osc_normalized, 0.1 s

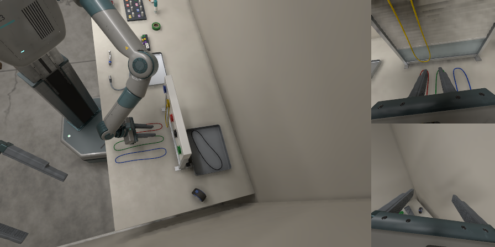R 648 -323 1462, 90 19 -39, 10 -96 -25, 128. L 572 87 888, 45 63 -63, 80 -59 -2, 36. Base. Camera 849 -178 1949, -14 36 -92, 80 59 11

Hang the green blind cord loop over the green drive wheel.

[0.000, 0.000, 0.000, 0.000, 0.000, 0.000, -1.00, 0.001, -0.004, -0.002, 0.000, 0.000, 0.000, 0.43, 0.000, 0.000, 0.000]
